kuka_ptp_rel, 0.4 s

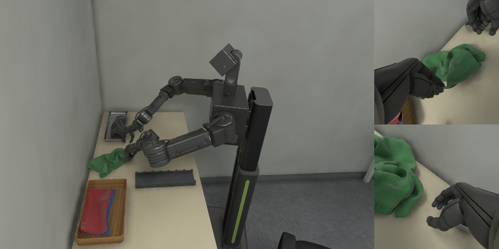R joints 79 32 -108 88 38 -49 82, 601 -114 54, 3 4 -100, 100 4 3, 23, tips 13 23 104, 18 57 105, 4 60 105, -10 60 102, -23 62 92. L joints 77 31 -107 105 26 -65 97, 535 59 74, 10 -6 -99, -99 3 -10, 0, tips 13 -37 104, 19 -41 105, 3 -36 104, -11 -38 102, -24 -40 91. Torso joints 734. Base. Camera 195 1270 1069, 3 -85 -52, -99 -8 7

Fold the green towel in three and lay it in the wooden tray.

R: PTP_REL {A1 -1.32, A2 -5.92, A3 -0.58, A4 -2.45, A5 -0.82, A6 -3.43, A7 3.53}
R: GRIP(27.5)
R: SET_thumb({thumb_x -1.0, thumb_y -11.0, thumb_z 2.2})
R: SET_index({index_x 0.0, index_y 5.9, index_z 1.3})
R: SET_middle({middle_x 0.0, middle_y 1.5, middle_z 1.0})
L: PTP_REL {A1 1.33, A2 1.27, A3 -1.71, A4 -0.04, A5 0.34, A6 5.67, A7 -3.85}
